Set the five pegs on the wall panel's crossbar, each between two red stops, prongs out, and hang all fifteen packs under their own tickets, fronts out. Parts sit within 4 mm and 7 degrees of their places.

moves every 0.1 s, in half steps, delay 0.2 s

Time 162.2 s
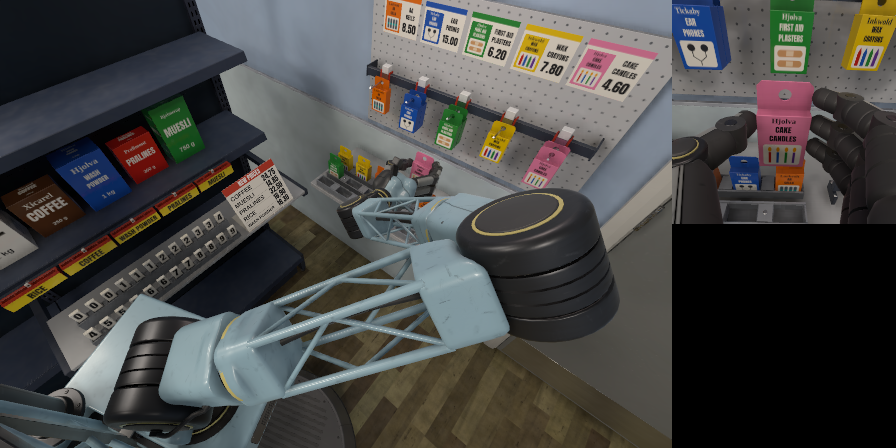C552 R558653416566514573574500433053t500461676i530537678m500537678r470537678e547567287

R592464429t500505499m500497500
R590462430i500498500
R590462430t500504500
R592460429t500504499
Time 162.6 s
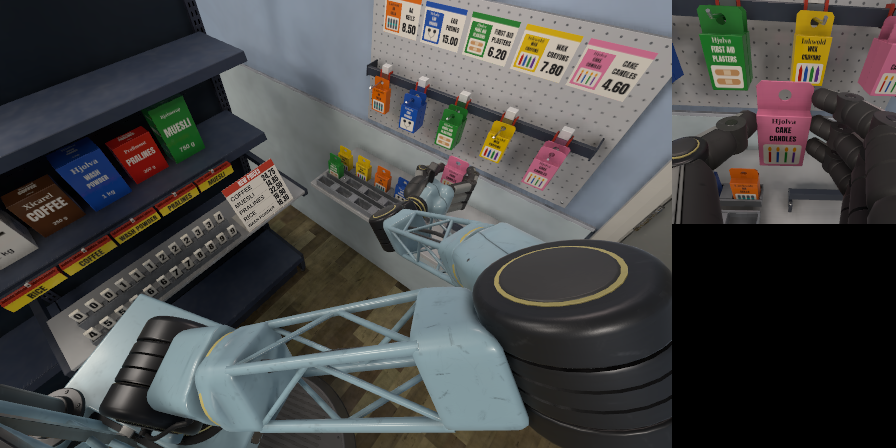C552 R575646402566515573574500433052t500461676i530536678m500537678r470537678e543559266

R592462429
R589464433t500503500i500499500m500498500r500498500
R583466447
R572472466
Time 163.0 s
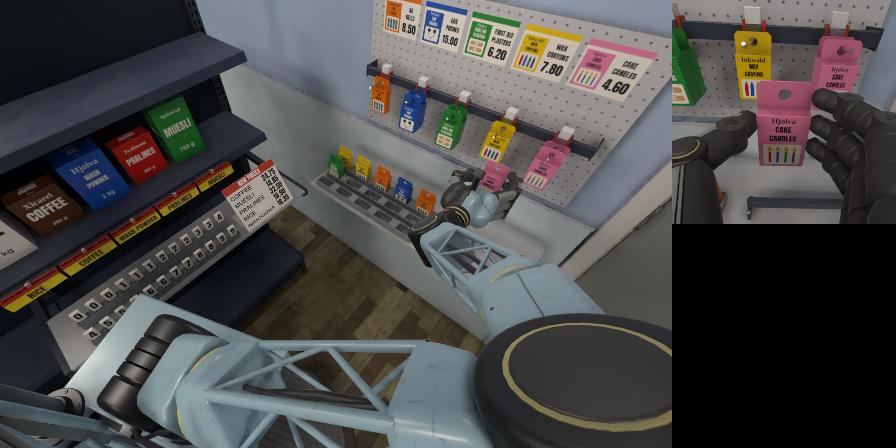C552 R594638387566515573574500433052t500461676i530536678m500537678r470537678e536554249

R555482493t500503499m500498499
R538490510m500499499r500499499
R519494515t500502500
Rt500502500
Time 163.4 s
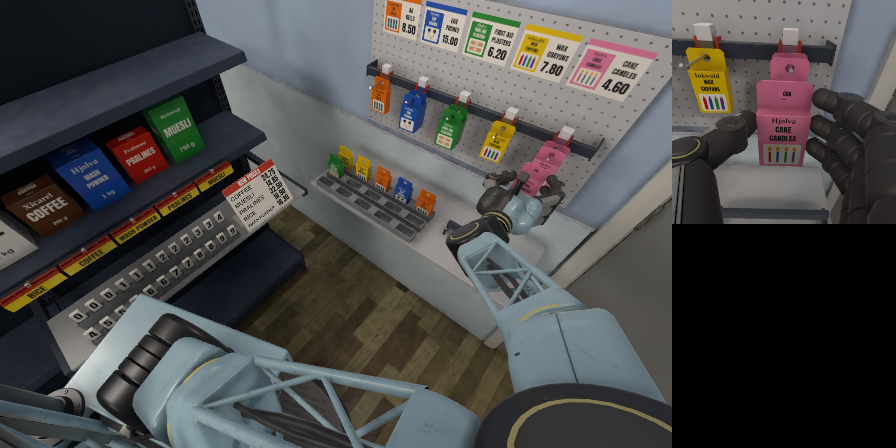C552 R608633379566515574574500433052t500461676i530536678m500537679r470537678e534554240

Rt500504499i500498500m500497500r500498500
Rt500506499r500497500
R500500500
R505498506502500499500t500505499
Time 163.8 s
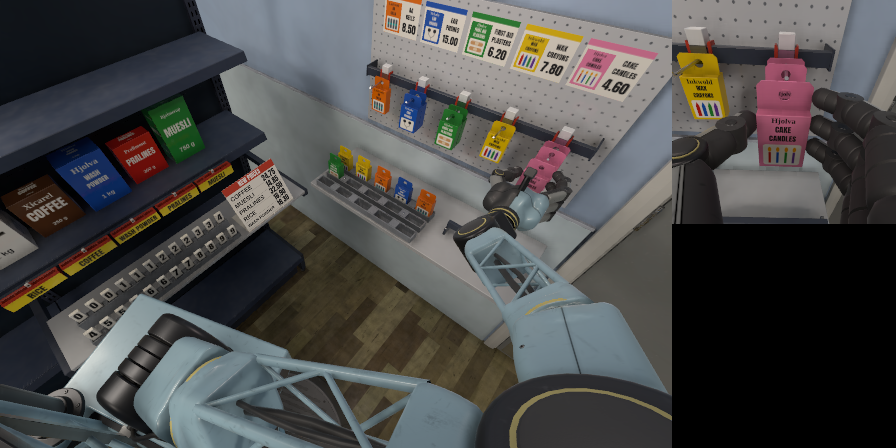C552 R611632381566515573574500433053t500460676i530536678m500537678r470537678e535555242

R516494514t500504499
R522494522504500498500t500503499m500498499
R522494522r500498500
R517500521
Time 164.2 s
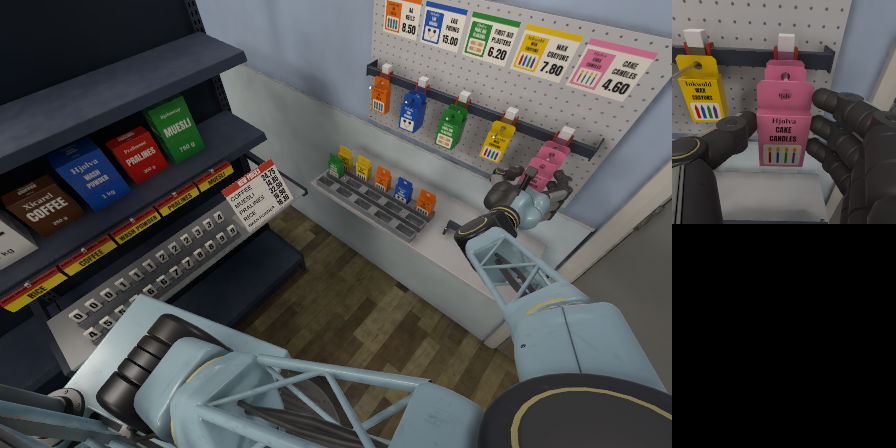C552 R612632382566514574574500433052t500461676i530536678m500537678r470537678e536556242

R515502517
R512508514t500505500m500497500
R507512510t500505499r500497499
R503512505t500503500i500499500m500498500r500499500
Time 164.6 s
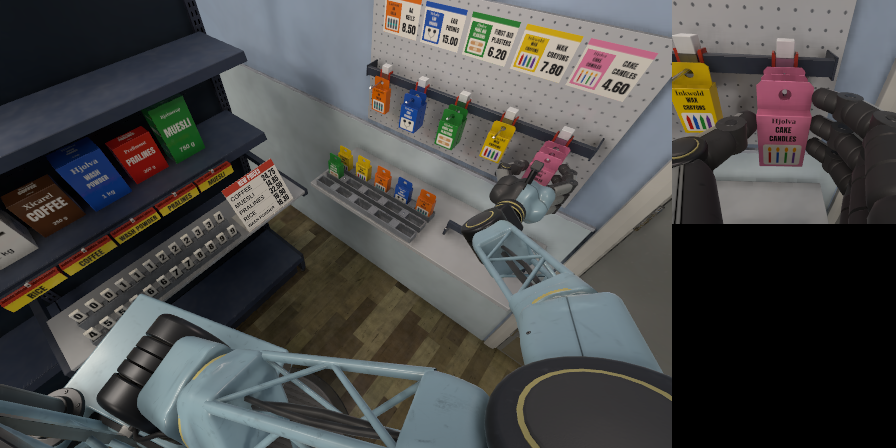C552 R616631387566513574574501433052t500461676i530536678m500537678r470537678e538558245

Rt500499500i500499500m500500499r500500501
R502502499i500501500m500501500r500501500
Rt500499500m500501500r500501500
Rt500499500i500502500m500502500
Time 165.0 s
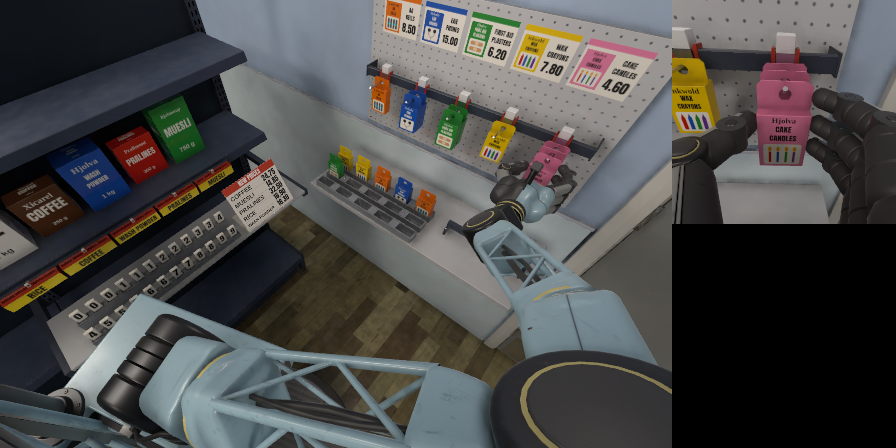C552 R617633388566512574574501433053t500461676i530536678m500537678r470537678e540560247

Rt500498500i500502500r500502500
Rt500495500i500504500m500504500r500504500
Ri500504500
Rt500497500
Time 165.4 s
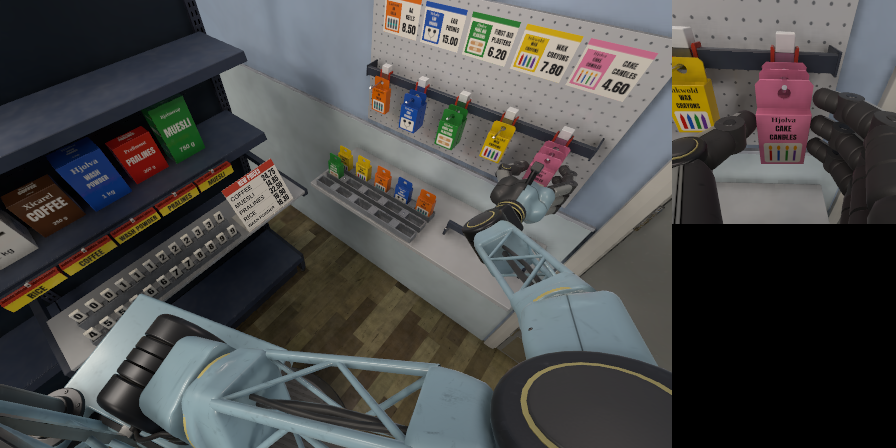C552 R618633388566512574574501433056t500459676i530538678m500539678r470539678e540561247

R498500501t500499500i500502500
hold
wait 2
R488500486
R474500471
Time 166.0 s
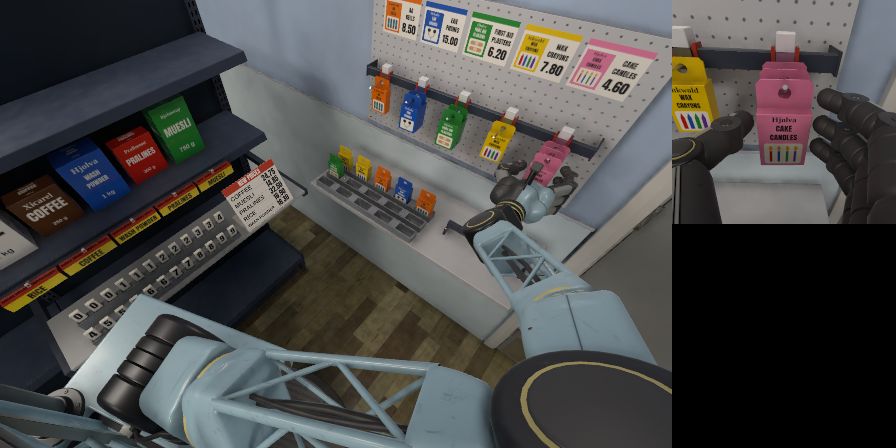C552 R617633388566512574574501433062t500456676i530542678m500541678r470542678e540561247

R455500460
R441504467
R430516495
R422524523
